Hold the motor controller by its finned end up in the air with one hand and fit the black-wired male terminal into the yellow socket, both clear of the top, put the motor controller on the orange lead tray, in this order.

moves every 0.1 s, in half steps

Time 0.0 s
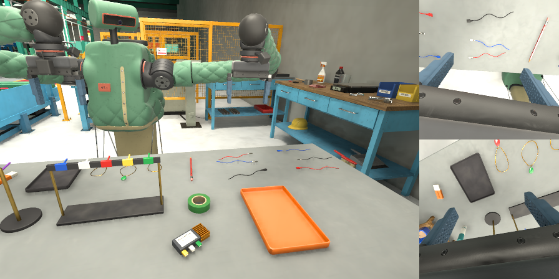C522 R391536410500600500600500504110e267499426 L531537433500600500400500495110e571515548

R499498503 L499496503500500500495
L493502490498504501500
L484512469497510499489
L472524444496518499500e491458450
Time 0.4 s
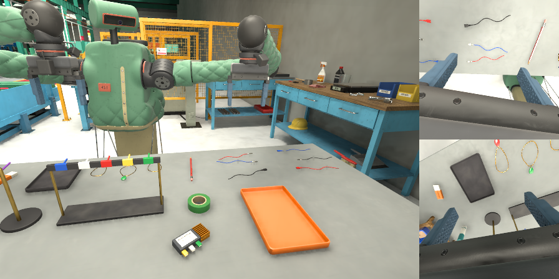C522 R391536411500600500600500504110e267499426 L529539428500600499400500500099e571513546

L462532424492524500495
L456538413490526501500
L458536410490526501494
L458536412490528501500
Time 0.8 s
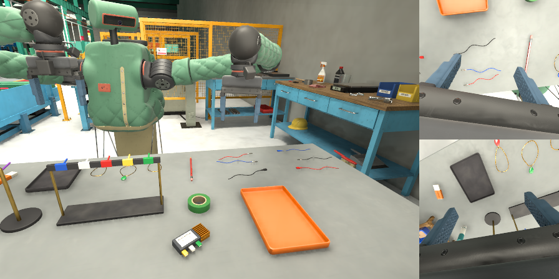C522 R391536410500600500600500504110e267499426 L521548409499600494402500519088e568503533

L458538410490528503495e471452413
L455538409490528503500
L455536409490528503495
L456538411490528503500
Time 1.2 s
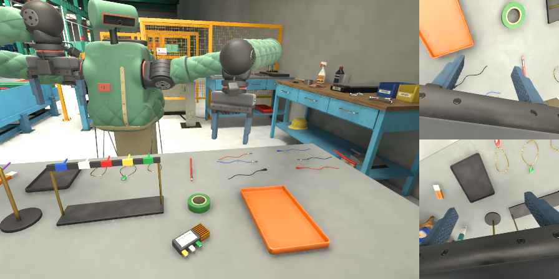C522 R391536410500600500600500504110e267499426 L512557390495599489408500539078e563495516

L456538411490528503494e460482405
L456538411491528505500e459488408
L456536411491528505495e456496405
L456540411491528505500e453506403
